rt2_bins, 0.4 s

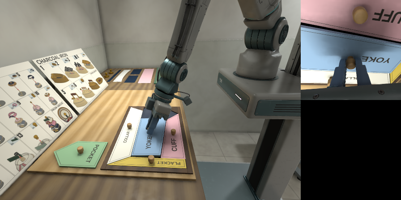R 496 221 40, 36 12 -93, -24 97 3, 17. Base. Camera 444 680 369, 9 -90 -42, -100 -9 -3

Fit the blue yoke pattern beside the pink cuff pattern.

0 129 131 125 127 122 128 255 128 128 128
